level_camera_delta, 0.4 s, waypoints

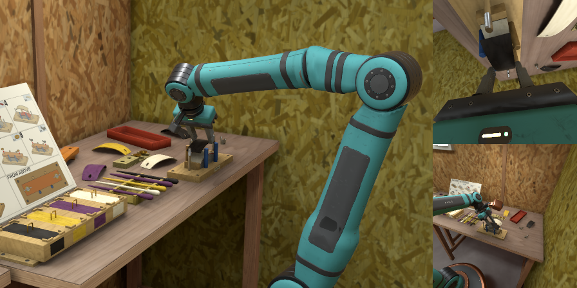R -24 495 1831, 23 81 55, -92 -1 39, 43. Camera 590, 1 27 96, 100 -3 0

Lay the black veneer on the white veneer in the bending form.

R500528500500500500495
